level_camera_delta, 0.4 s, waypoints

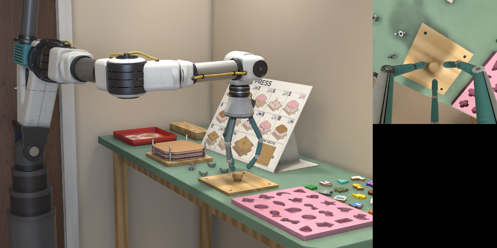R 151 458 1720, 0 100 0, 48 0 -88, 49, tips 0 -31 200, 26 15 199, -27 15 200. Base. Camera 518, 0 19 98, 100 0 0

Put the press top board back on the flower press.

R500525501500500500496t500503499i497499499m503498499 B500500500
